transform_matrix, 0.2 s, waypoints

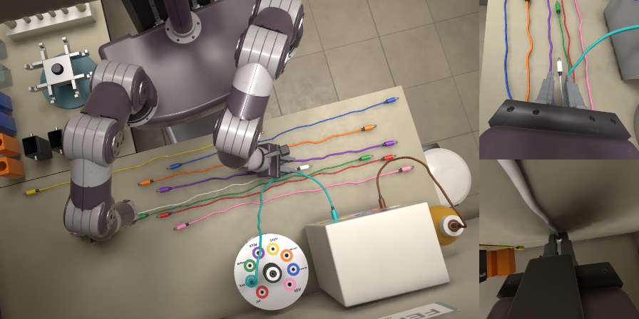R 257 -514 18, -12 -76 -64, 99 -15 -1, 12. L 340 137 54, 30 64 -71, 91 -42 1, 23. Base. Camera 438 -78 1343, -13 6 -99, 41 91 0
right matrix: 0.091 0.989 -0.120 0.257 0.634 -0.150 -0.759 -0.514 -0.768 -0.007 -0.640 0.018; gripper: 0.012
left matrix: 0.289 0.909 0.299 0.340 0.651 -0.416 0.635 0.137 0.702 0.010 -0.712 0.054; gripper: 0.023
base: 0.000 0.000 0.000

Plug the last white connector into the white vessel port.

right matrix: 0.088 0.989 -0.122 0.256 0.640 -0.150 -0.754 -0.514 -0.764 -0.012 -0.646 0.015; gripper: 0.000
left matrix: 0.307 0.898 0.314 0.349 0.642 -0.439 0.628 0.150 0.702 0.009 -0.712 0.046; gripper: 0.020
